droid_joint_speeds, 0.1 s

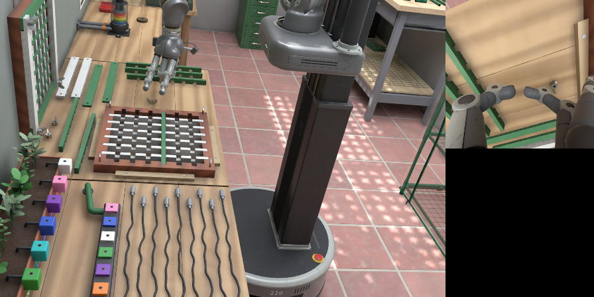R joints 49 49 29 124 -67 26 -45, 452 -147 836, 2 4 -100, 37 93 4, 14, tips 0 -20 158, 30 125 157, 0 17 160, -30 124 157. Torso joints 850. Base. Camera 512 1468 1600, -16 -83 -54, -99 10 13

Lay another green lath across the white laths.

[0.68, 0.28, 0.22, -0.42, 0.02, 0.45, -1.91, 0.91, 0.000, 0.000, 0.000, 0.000, 0.000, 0.000, 0.000, 0.000, 0.000, 0.000, 0.000, 0.000, 0.000, 0.000, 0.000, 0.00]
